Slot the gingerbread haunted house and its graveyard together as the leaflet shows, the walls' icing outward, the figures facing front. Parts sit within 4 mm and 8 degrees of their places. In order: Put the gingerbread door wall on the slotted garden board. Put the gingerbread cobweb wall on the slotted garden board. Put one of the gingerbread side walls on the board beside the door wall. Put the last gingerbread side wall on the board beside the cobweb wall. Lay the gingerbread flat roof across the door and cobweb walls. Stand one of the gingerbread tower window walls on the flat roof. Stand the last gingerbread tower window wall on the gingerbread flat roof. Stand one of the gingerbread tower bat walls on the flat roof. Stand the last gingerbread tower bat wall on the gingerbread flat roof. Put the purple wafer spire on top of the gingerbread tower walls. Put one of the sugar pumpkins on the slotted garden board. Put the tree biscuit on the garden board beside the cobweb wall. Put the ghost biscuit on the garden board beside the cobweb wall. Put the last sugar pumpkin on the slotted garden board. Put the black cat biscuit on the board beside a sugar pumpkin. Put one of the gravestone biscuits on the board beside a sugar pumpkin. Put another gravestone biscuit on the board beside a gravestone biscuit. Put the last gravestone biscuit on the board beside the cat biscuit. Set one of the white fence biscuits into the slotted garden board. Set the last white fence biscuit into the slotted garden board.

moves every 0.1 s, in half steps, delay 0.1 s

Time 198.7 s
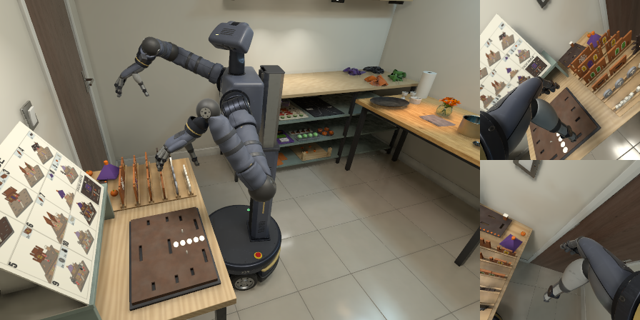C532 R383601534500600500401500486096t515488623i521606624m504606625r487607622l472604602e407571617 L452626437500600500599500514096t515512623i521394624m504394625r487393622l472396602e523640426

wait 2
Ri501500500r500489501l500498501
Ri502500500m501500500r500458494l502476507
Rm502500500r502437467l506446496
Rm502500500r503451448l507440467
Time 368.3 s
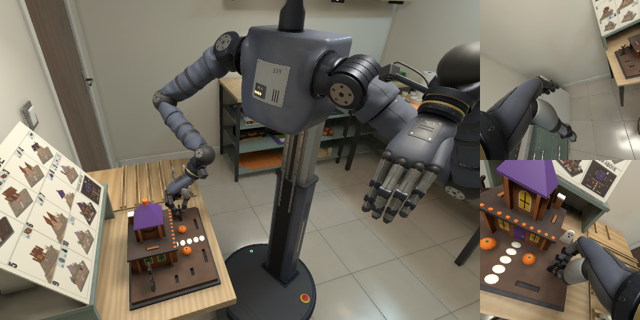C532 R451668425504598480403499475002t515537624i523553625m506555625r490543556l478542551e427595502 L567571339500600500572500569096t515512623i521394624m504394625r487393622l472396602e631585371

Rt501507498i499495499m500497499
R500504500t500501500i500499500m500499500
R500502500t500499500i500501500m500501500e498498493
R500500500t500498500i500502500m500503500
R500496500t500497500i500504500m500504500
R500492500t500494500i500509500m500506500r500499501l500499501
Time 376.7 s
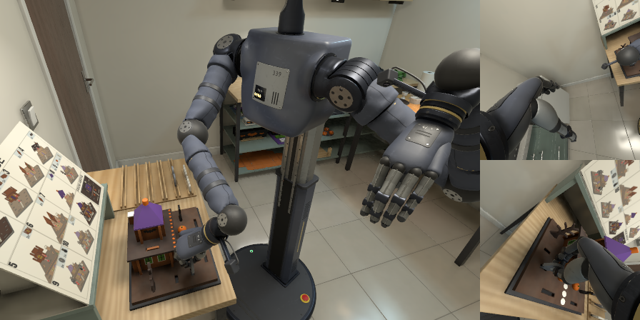C532 R472664371490594532404499473002t515537624i524553626m506555625r490543556l478542551e466596432 L567575339500600500572500569096t515512623i521394624m504394625r487393622l472396602e631589372

Re487524497 L500532500e500534497
Rt503513495m499494497e487522497 L499532502e501532498
Re490520497 L499528502e501528498
R500500500e492516497 L500522500e500522500
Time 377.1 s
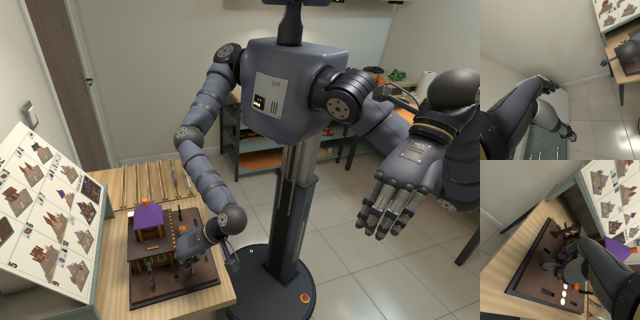C532 R472664371490594532404499473002t515537624i524553626m506555625r490543556l478542551e463601432 L567582339500600500572500569096t515512623i521394624m504394625r487393622l472396602e631596371

R499502502e497510498 L500514500e500514500
hold
hold
hold
R502504501
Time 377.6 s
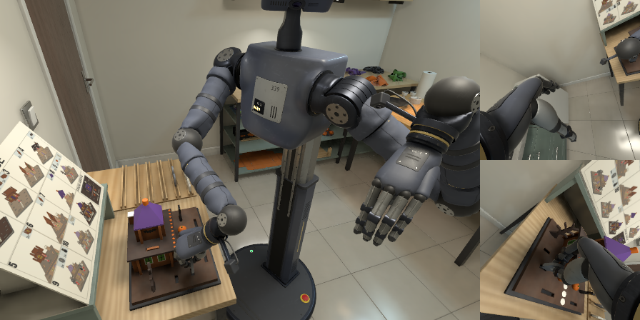C532 R471664371490594532404499473002t515537624i524553626m506555625r490543556l478542551e462602431 L567584339500600500572500569096t515512623i521394624m504394625r487393622l472396602e631597371

R500508500
R500512500
R500512500
R500512500
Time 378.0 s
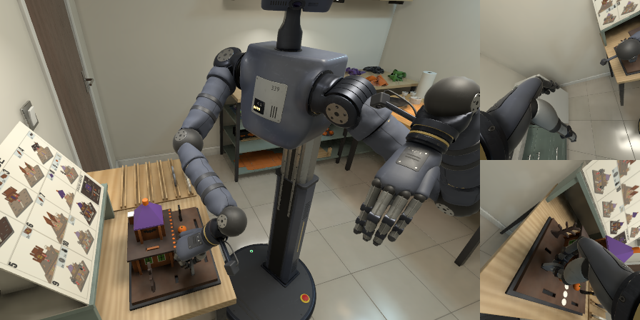C532 R472666371490594532404499473002t515537624i524553626m506555625r490543556l478542551e463603432 L567584339500600500572500569096t515512623i521394624m504394625r487393622l472396602e631597371

R500510500
R500510500
R500508500
hold
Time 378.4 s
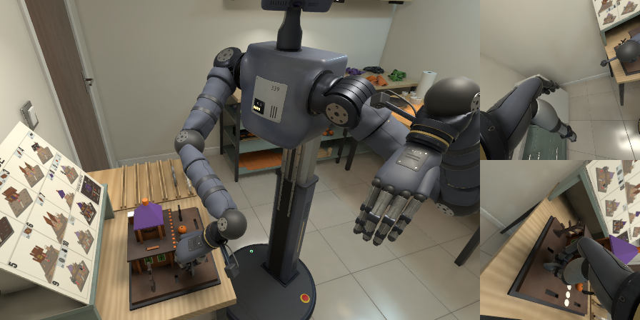C532 R471668371490594532404499473002t515537624i524553625m506555625r490543556l478542551e464604432 L567584339500600500572500569096t515512623i521394624m504394625r487393622l472396602e631597372

hold
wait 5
Rt502507498i498495499m500497499
R500502500t500501500i500499500m500499500
Rt500499500i500501500m500501500
